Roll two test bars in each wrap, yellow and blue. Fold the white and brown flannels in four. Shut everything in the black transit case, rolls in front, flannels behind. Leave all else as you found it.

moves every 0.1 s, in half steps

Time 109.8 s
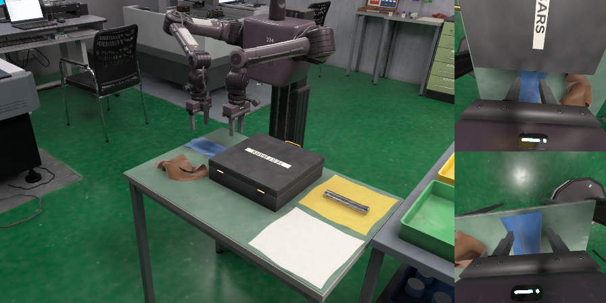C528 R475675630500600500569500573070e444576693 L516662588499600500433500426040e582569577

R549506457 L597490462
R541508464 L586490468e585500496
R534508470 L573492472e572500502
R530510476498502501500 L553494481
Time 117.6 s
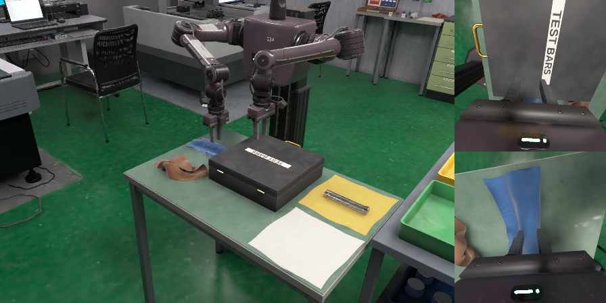C528 R492684615500600500570500572027e456583672 L536660580500600500433500426040e606569576

hold
R499502503500500500533
R499502503
hold
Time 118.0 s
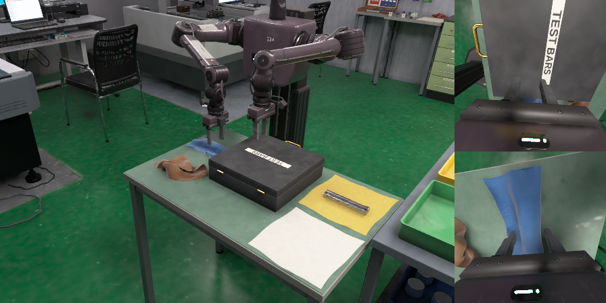C528 R492684615500600500570500572060e456584672 L536660580500600500433500426040e606569576

hold
R499500503
R499504503
R501508502
R501512502
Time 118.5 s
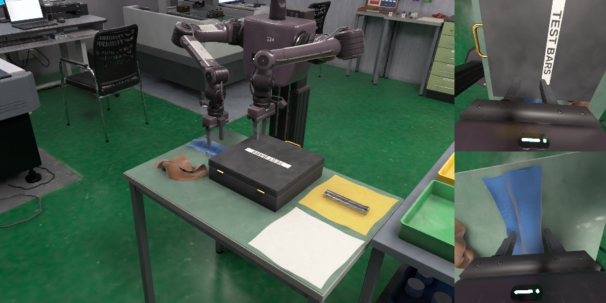C528 R491686615500600500570500572060e456584672 L536660580500600500433500426040e606569576

R499518503
R499522503497498499500
R501522502
R501520504500500500500
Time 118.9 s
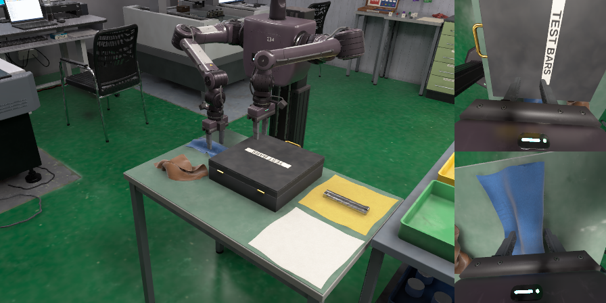C528 R491690615500600500569500572060e456587671 L536660580500600500433500426040e606569576

R501520502
R501514502
R501510502
hold
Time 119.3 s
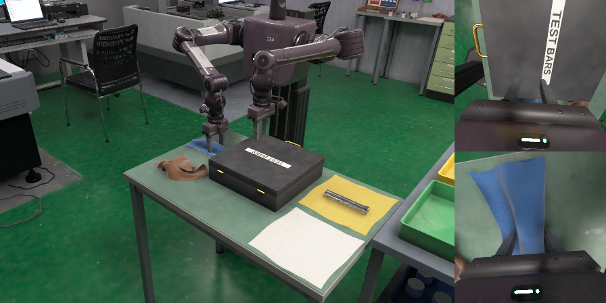C528 R491694615500600500569500572060e457590670 L536660580500600500433500426040e606569576

hold
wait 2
R501500504500500500496
hold
hold
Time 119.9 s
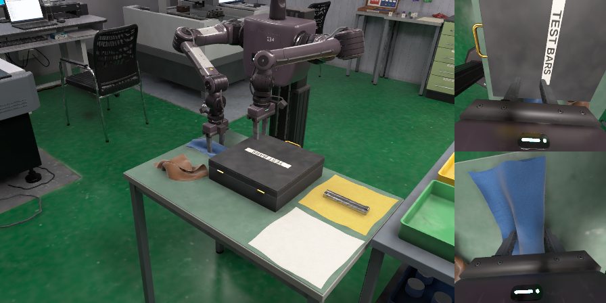C528 R491694615500600500569500572060e457590670 L536660580500600500433500426040e606569576

hold
hold
hold
R499500503500500500495
hold
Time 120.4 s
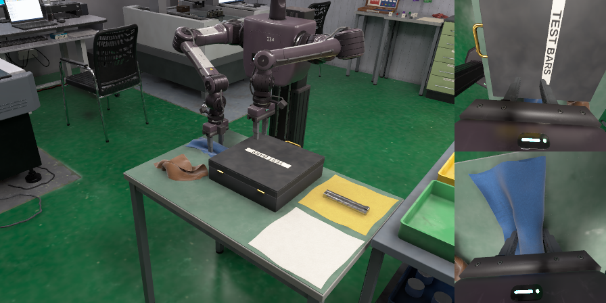C528 R491694615500600500569501572051e457589670 L536660580500600500433500426040e606569576

hold
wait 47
R501500504499500498492
hold
hold
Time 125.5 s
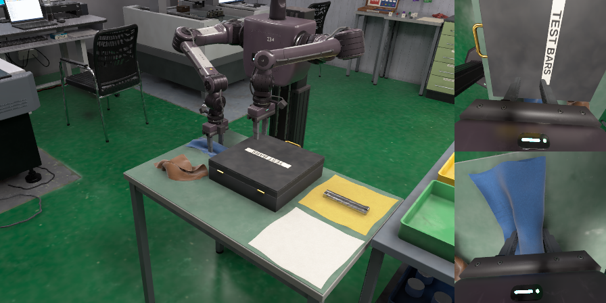C528 R491694615500600499569500572051e456590671 L536660580500600500433500426040e606569576

hold
hold
hold
R501500502500500500492
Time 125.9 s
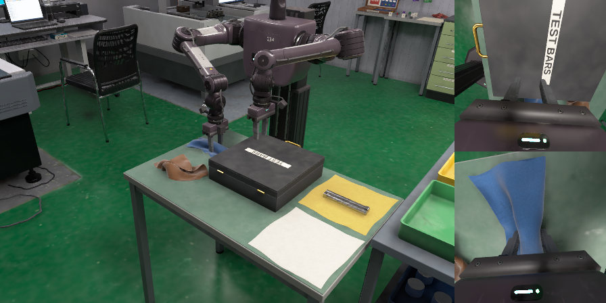C528 R491694615500600499569500572043e456590671 L536660580500600500433500426040e606569576

hold
R499500503500500500493
hold
R499500503500500500492
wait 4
R501498502
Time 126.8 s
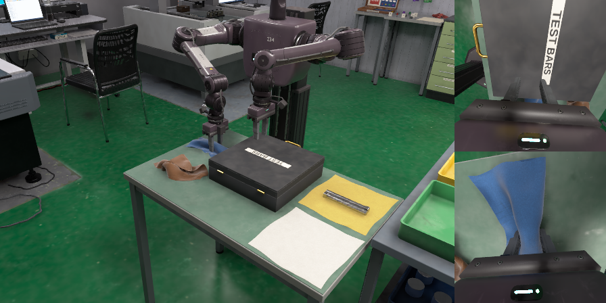C528 R491694615500600500569500572039e456590671 L536660580500600500433500426040e606569576

R501496502
R501494502
R501490502
R501488502
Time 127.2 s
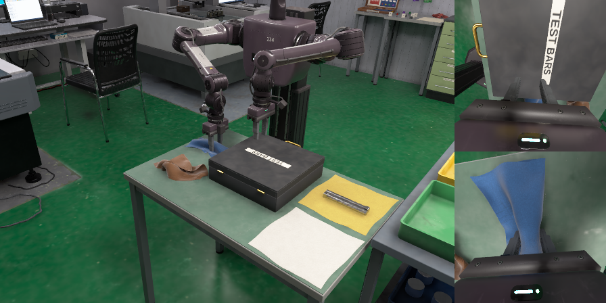C528 R491693615500600500569500572039e456589671 L536660580500600500433500426040e606569576

R501486502
R501484502
R501484504
R501480504
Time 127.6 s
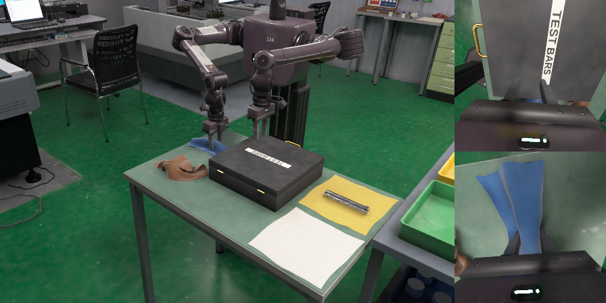C528 R492691615500600500569500572039e456588671 L536660580500600500433500426040e606569576

R499482503
R499486503
R501490502
hold
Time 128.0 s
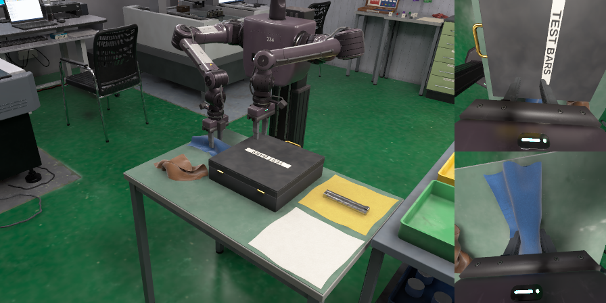C528 R492689615500600500569500572039e456587672 L536660580500600500433500426040e606569576

R501494502
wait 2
R501490502
R501486504
R501482504
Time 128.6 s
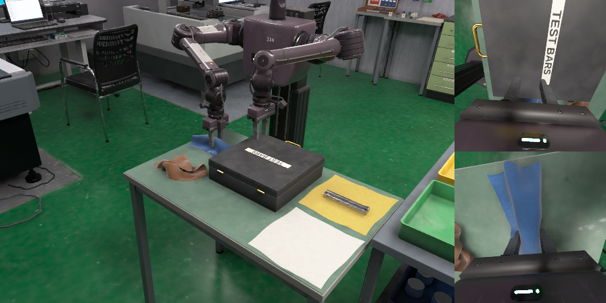C528 R492688615500600500569500572039e456586672 L536660580500600500433500426040e606569576

R499482504
R499480504
R501480504
R503480503
